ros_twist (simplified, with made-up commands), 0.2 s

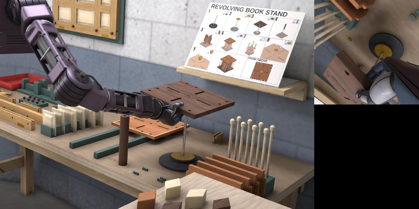R 548 -309 245, 88 38 29, 26 11 -96, 10, tips 15 25 104, 16 48 103, 3 48 104, -11 45 102, -23 52 91. Base. Camera -315 -1619 696, 49 83 -27, 87 -49 6

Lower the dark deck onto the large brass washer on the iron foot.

twist: {linear: {x: -0.001, y: -0.004, z: 0.016}, angular: {x: -0.02, y: 0.03, z: 0.02}}
gripper: {position: 0.000}
thumb: {thumb_x: 0.000, thumb_y: 0.000, thumb_z: 0.000}
index: {index_x: 0.000, index_y: 0.000, index_z: 0.000}
middle: {middle_x: 0.000, middle_y: 0.000, middle_z: 0.000}
ring: {ring_x: -0.001, ring_y: 0.006, ring_z: 0.003}
little: {little_x: 0.000, little_y: 0.000, little_z: 0.000}
cmd_vel: {linear: {x: 0.000, y: 0.000}, angular: {z: 0.00}}
